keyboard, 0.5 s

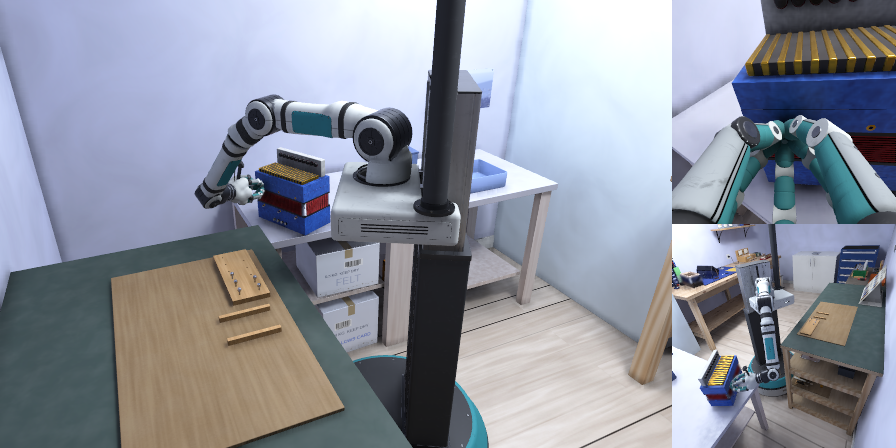R -292 702 1735, 53 23 82, 32 84 -44, 4, tips 0 -9 146, 9 -3 147, 6 9 147, -6 9 146, -9 -3 147. Base. Camera 1510, 0 44 90, 100 1 0

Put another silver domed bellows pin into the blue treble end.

> d3 f3 w7 x4
